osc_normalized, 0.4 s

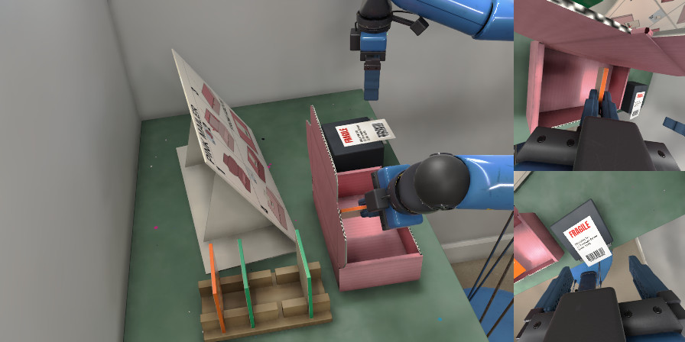R 412 -206 191, 0 0 -100, 0 -100 0, 94. L 406 112 129, 43 -52 -74, 24 -73 65, 10. Base. Camera 404 831 815, 20 -74 -64, -98 -18 -10

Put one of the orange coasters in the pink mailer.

[0.000, 0.000, 0.000, 0.000, 0.000, 0.000, -1.00, 0.132, -0.343, -0.279, -0.343, -0.118, -0.013, 1.00, 0.000, 0.000, 0.000]
